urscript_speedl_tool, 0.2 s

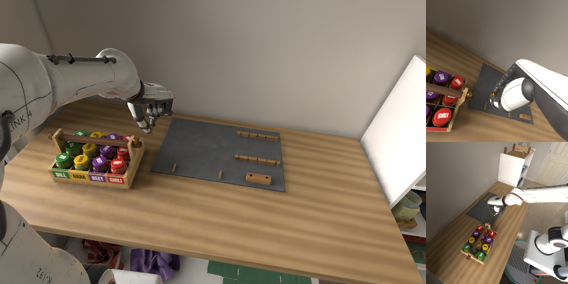R -165 512 631, 3 100 4, 33 -5 94, 2, tips 21 50 176, 22 82 178, 10 64 89, -15 61 80, -31 59 72. Base. Camera 743, 5 67 74, 100 -7 0

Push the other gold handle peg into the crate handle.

speedl(in_tool([0.234, -0.061, -0.008, 0.03, 0.02, -0.20]), a=5)
rq_move(255)
set_thumb([0.000, 0.000, 0.000])
set_index([0.000, 0.000, 0.000])
set_middle([0.000, 0.000, 0.000])
set_ring([0.000, 0.000, 0.000])
set_little([0.000, 0.000, 0.000])
set_base([0.000, 0.000, 0.00])
